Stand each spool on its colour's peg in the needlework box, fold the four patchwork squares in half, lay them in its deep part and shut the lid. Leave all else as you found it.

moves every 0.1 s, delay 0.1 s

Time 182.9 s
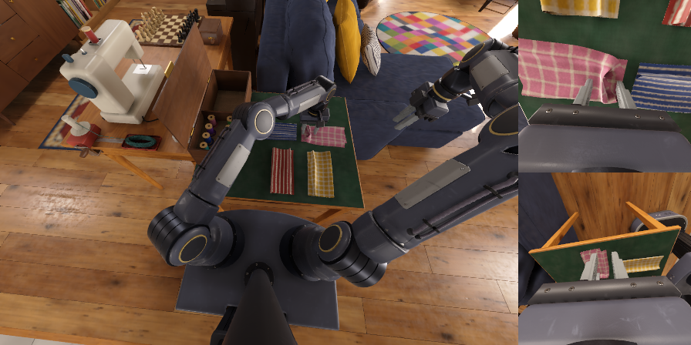C565 R626624353480598503483500402026e601551283 L562666377505600499401505509044e500592328 E506564

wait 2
L499500500
L499501501
L499502501
L499502500
L499502499
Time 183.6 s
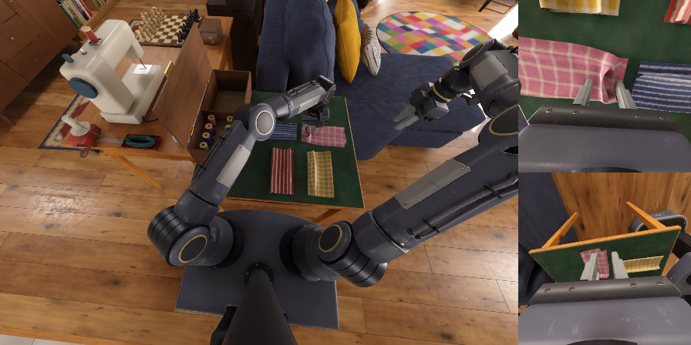C565 R626624353480598503483500402026e601551283 L562666378505600499401505509044e500593328 E506564

L499502499
hold
L499503499
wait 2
L500503499500501499493
L502502498
L503502498
L504502498
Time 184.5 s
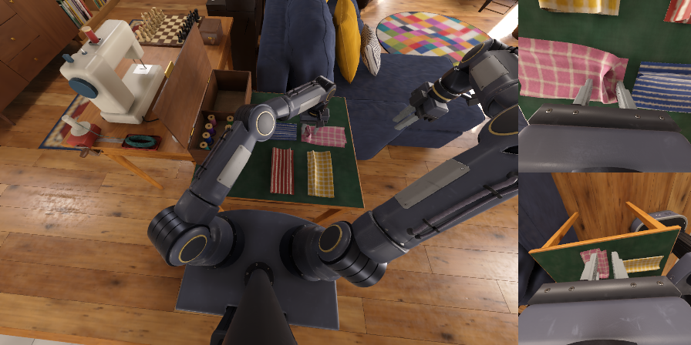C565 R626624353480598503483500402026e601551283 L562667378505600499401505509044e501594328 E506564

L505502498500500499493
L505502498
L504501498500500499493
L503501498
L503501498500500499493
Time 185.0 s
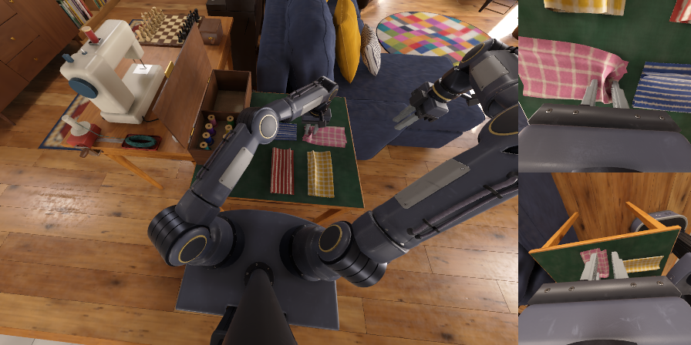C565 R626624353480598503483500402026e601551283 L564667378505600500401505509025e503595327 E506564

L503501498
L502501498500500499493
hold
L501501499499500499496
L501502499
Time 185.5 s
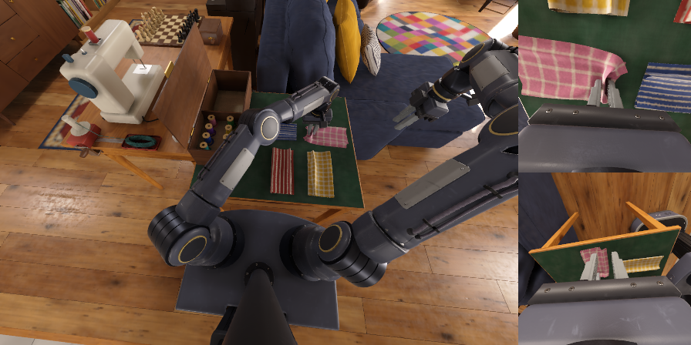C565 R626624353480598503483500402026e601551283 L565667377505600500401505509006e504597326 E506564

L500502499500500500497
hold
hold
hold
L499499498501500499500
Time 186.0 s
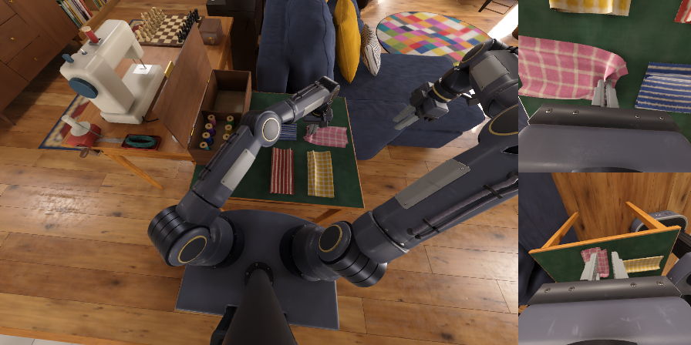C565 R626624353480598503483500402026e601551283 L565667378505600499401505509002e504597326 E506564

L498495498502500498500
L497490498503499498500
L496485499503499498500
L496483499504499497500
L495483499504499497500
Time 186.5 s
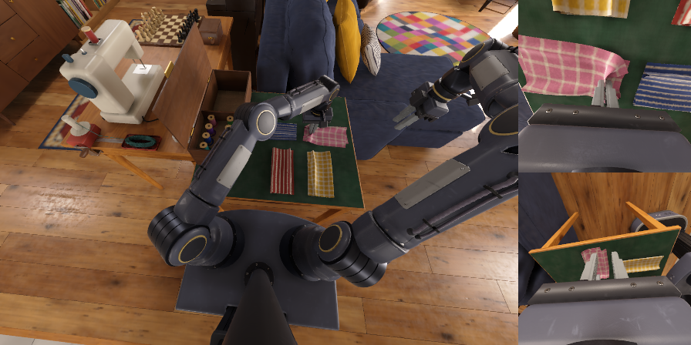C565 R626624353480598503483500402026e601551283 L565664377507600503401507508002e500590326 E506564

L495484499504498498500
L496487499503499498500
L498490499
L498493500501499499500
L499496499
